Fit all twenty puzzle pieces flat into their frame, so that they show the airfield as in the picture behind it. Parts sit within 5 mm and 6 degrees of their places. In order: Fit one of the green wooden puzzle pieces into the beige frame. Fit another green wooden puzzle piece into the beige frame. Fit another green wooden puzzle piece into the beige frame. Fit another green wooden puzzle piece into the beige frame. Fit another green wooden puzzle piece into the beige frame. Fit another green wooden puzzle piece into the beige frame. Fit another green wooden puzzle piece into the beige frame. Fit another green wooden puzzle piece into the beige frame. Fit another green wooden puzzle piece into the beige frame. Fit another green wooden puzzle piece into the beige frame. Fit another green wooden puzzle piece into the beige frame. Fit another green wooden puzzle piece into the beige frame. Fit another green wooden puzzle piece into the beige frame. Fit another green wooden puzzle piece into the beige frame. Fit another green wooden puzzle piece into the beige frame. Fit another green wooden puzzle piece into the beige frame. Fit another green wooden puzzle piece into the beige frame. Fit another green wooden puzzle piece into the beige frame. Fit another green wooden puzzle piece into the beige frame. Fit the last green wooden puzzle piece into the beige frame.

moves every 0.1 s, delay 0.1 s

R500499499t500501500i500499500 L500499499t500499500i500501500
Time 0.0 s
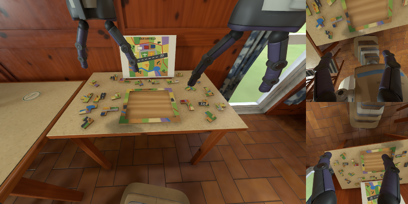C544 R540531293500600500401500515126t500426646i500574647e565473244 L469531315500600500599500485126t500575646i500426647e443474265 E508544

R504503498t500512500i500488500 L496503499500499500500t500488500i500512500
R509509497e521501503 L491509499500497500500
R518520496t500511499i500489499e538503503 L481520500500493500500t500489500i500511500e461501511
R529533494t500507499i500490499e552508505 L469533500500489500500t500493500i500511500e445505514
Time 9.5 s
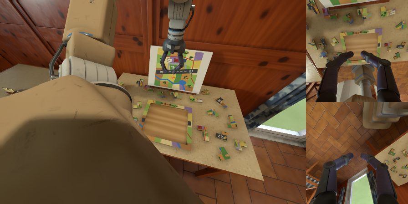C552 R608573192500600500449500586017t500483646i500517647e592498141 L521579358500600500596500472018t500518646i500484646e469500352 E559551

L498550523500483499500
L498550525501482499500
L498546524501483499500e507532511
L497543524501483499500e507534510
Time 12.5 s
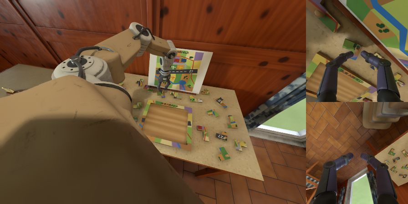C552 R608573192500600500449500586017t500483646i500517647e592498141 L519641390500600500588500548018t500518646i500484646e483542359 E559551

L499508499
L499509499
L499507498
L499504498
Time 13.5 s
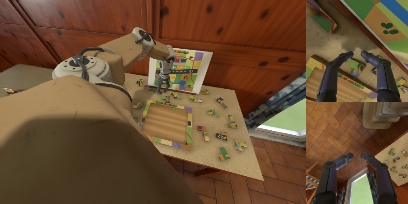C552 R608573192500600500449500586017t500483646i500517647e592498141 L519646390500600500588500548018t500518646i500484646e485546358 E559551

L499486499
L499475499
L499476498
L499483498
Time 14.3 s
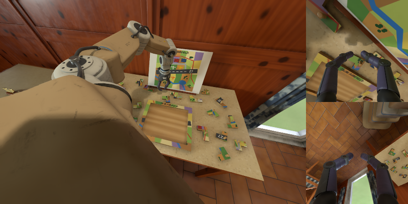C552 R608573192500600500449500586017t500483646i500517647e592498141 L519639390500600500588500547018t500518646i500484646e482541359 E559551

hold
hold
L504497493
L509497486
L516498478
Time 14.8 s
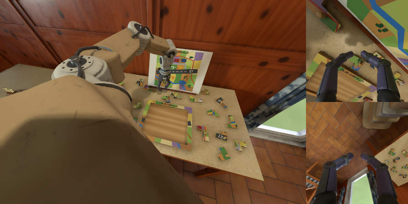C552 R608573192500600500449500586017t500483646i500517647e592498141 L520639388500600500588500547018t500518646i500484646e482541359 E559551

L520499472
L516502477
L510505485
L504507492
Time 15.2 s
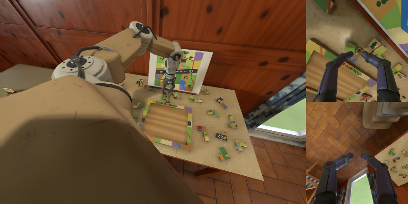C552 R608573192500600500449500586017t500483646i500517647e592498141 L527640379500600500588500547018t500518646i500484646e486542358 E559551

L500507497
L499508499
L500509499
L500507499
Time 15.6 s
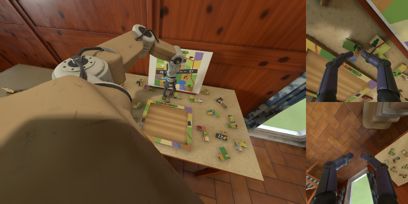C552 R608573192500600500449500586017t500483646i500517647e592498141 L528644378500600500588500547018t500518646i500484646e487544358 E559551

L499504499
hold
hold
hold
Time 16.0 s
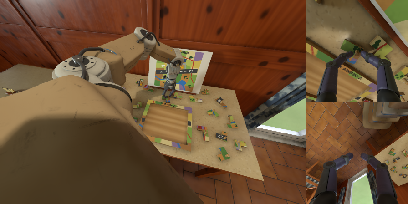C552 R608573192500600500449500586017t500483646i500517647e592498141 L528646378500600500588500547018t500518646i500484646e487545357 E559551

Lt500495500i500504500
hold
Lt500495500i500504500
Lt500495500i500505500
Lt500499500i500501500
Lt500496498i500507497
Lt500492496i500513494
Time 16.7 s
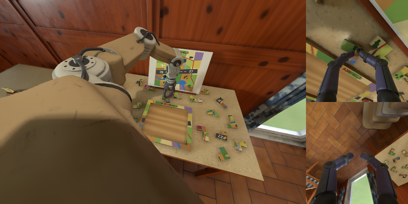C552 R608573192500600500449500586017t500483646i500517647e592498141 L528646378500600500588500547009t500513647i500487647e487545357 E559551

Lt500489495i500516493
L499492499
L499480499
L500473495500503500500
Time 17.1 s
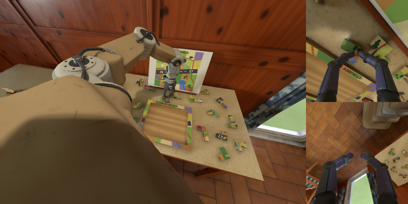C552 R608573192500600500449500586017t500483646i500517647e592498141 L528644378500600500588500547007t500512646i500488646e486543358 E559551

L501474487500508500500
L503478473500516501500
L507485456500526501500e504486499
L509491444500533501500
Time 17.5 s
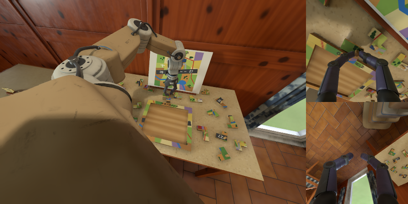C552 R608573192500600500449500586017t500483646i500517647e592498141 L530634369500600501595500530007t500512646i500488646e484536359 E559551

L509495440499536500500
L510497437499538500500
L510498439499536501500
L510498437499537501500
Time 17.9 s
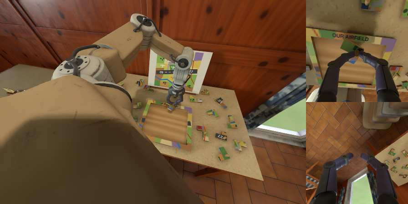C552 R608574192500600500449500586017t500483646i500517647e592499141 L534633344500600501597500477007t500511646i500488646e492535356 E559551

L509499438499537500500e536497483
L509500439499537500500
L510500438500538500500
L510500441500535500500
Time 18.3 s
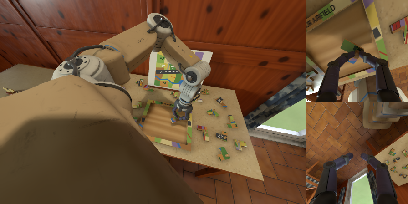C552 R608573192500600500449500586017t500483646i500517647e592498141 L538632317500600501570501428007t500511646i500488646e509534347 E559551

L508502448499531500500
L505505461499524500500
L503509474499516500500
L501513486499509500500
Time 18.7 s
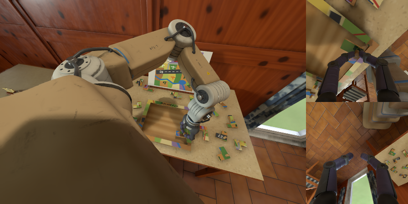C552 R608573192500600500449500586017t500483646i500517647e592498141 L542634297500600501534501406007t500511646i500488646e521536335 E559551

L499515495
L499511499
L499504501
hold
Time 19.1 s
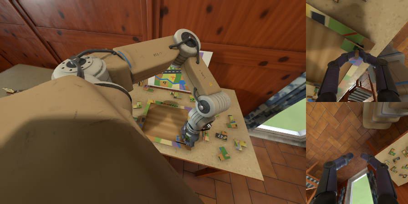C552 R608573192500600500449500586017t500483646i500517647e592498141 L542640295500600500529500404007t500511646i500488646e522540334 E559551

hold
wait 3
L498499501
hold
L498499501
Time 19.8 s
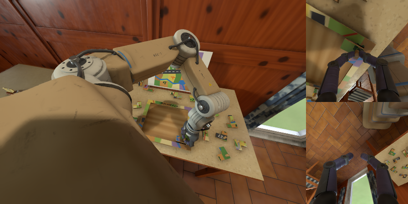C552 R608573192500600500449500586017t500483646i500517647e592498141 L542640295500600500529500404007t500511646i500488646e522540334 E559551

hold
hold
L499501500500498500500
L499503499500497501500
L499505499
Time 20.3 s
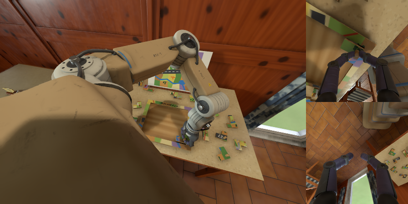C552 R608573192500600500449500586017t500483646i500517647e592498141 L542641295499600500532500405007t500511646i500488646e522541334 E559551

L499506499
L500505499
L500503498
L500502499
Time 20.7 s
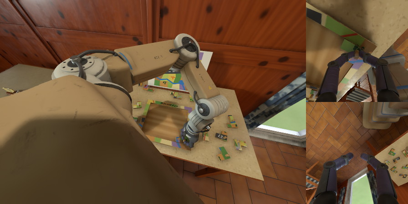C552 R608573192500600500449500586017t500483646i500517647e592498141 L543643294499600500532501405007t500511646i500488646e523543333 E559551

L499502500
hold
hold
hold
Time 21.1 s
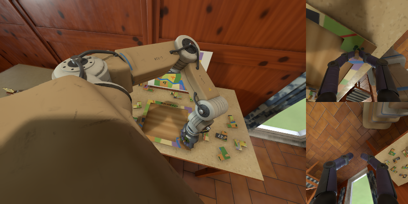C552 R608573192500600500449500586017t500483646i500517647e592498141 L543644294499600500532501405007t500512646i500488646e523544333 E559551

Lt500495498i500508497
Lt500499500i500501500
Lt500502500i500498500
Lt500504500i500496500
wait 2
Lt500502500
Li500499500
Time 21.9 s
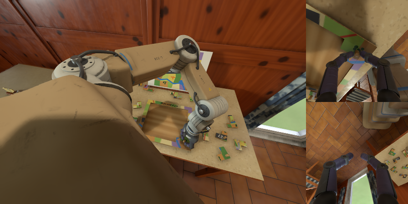C552 R608573192500600500449500586017t500483646i500517647e592498141 L543644294499600500532501405017t500517646i500484646e523544333 E559551

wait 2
L499492500
L499481500
L501475501500497500500
L505477503500491500500
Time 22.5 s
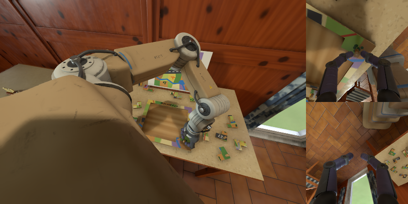C552 R608573192500600500449500586017t500483646i500517647e592498141 L543639294499600500533500405017t500517646i500483646e522539334 E559551

L514484507498482500500
L525490511497471500500
L532494514496464501500
L535496515496461501500
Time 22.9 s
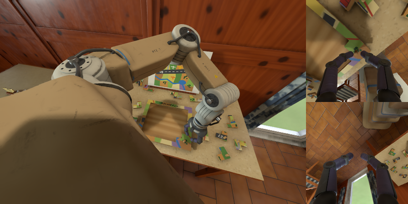C552 R608573192500600500449500586017t500483646i500517647e592498141 L551633298499600497562498421017t500517646i500483646e521538335 E559551

L536498514496459501500
L536499514496459502500
L534501514496461502500
L529503512497467502500
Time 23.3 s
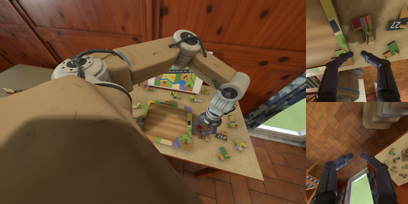C552 R608573192500600500449500586017t500483646i500517647e592498141 L568633304499599490596498472017t500517646i500483646e524541331 E559551

L523507510498474501500
L514513506498483501500
L507513504499491500500
L502506502500496499500
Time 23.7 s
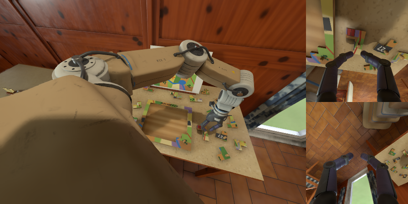C552 R608573192500600500449500586017t500483646i500517647e592498141 L577637307500599485600501506017t500517646i500483646e528546324 E559551

hold
hold
hold
hold
